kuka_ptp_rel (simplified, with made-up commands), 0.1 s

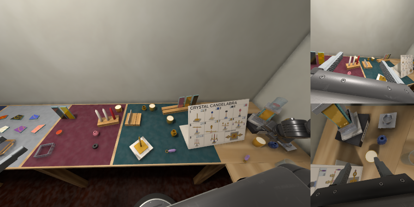R joints -47 61 55 102 -69 -37 -39, 292 -753 963, 33 -42 -85, -93 -31 -20, 69. L joints -16 39 60 137 -64 12 -102, 400 404 1189, 84 -54 -7, -54 -84 4, 110. Torso joints 819. Base. Camera 130 -21 1521, 71 -18 -68, -25 -97 0

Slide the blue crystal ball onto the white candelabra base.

R: PTP_REL {A1 0.85, A2 2.17, A3 -2.47, A4 -4.47, A5 -0.30, A6 -0.10, A7 2.02}
